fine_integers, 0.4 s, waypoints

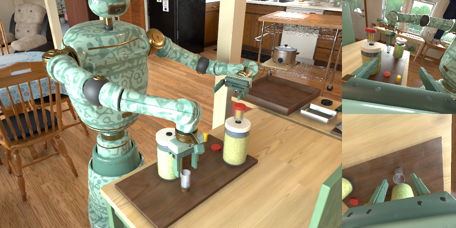R 644 -123 112, -1 1 -100, -14 -99 -1, 62. L 517 273 214, 9 -97 -21, -100 -9 0, 110. Base. Camera 1130 -659 701, -63 61 -47, 70 71 -2
64414,-12339,11155,-31276,2278,105,6165,51706,27331,21426,14346,-13104,11688,10968,0,0,0

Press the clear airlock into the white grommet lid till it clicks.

63882,-12100,7134,-31277,2280,111,6165,51681,27328,21456,14346,-13084,11706,10968,19,15,-2
